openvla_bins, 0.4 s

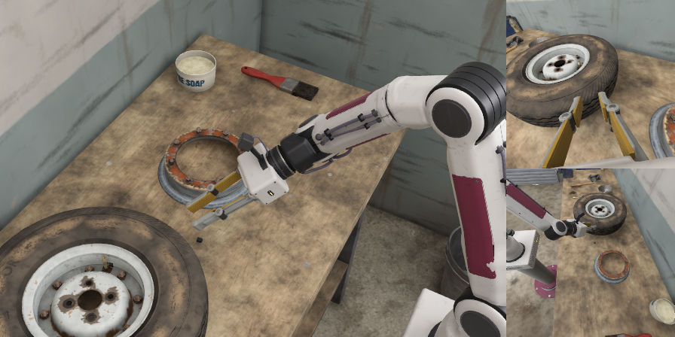R -105 88 1326, -83 52 22, -29 -73 62, 33. Camera 1167, 4 -69 -72

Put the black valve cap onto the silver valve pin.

153 142 180 122 142 137 64
